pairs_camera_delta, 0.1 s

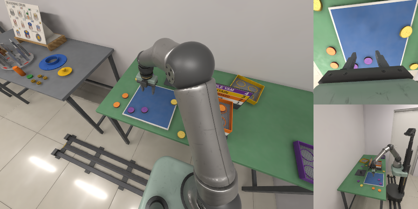R -54 -85 756, 0 57 82, 94 29 -20, 58. Base. Camera 687, 0 -56 -83

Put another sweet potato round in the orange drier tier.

position x=-49 y=-3 z=+18 rotation rx=+0.2 ry=+0.0 rz=+0.1 | base forward=+0 left=+0 turn_left=+0.0
